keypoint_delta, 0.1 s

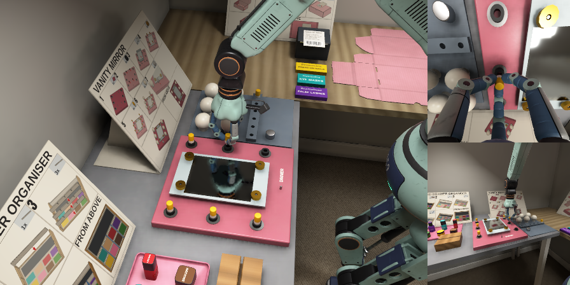R 43 771 844, -1 100 1, -67 0 -74, 10, tips 0 -12 146, 12 7 147, -11 6 146. Base. Camera 841, 0 68 73, 100 -1 0

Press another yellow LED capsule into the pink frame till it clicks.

R500505500493500492507500508t500511495i485491491m513493492
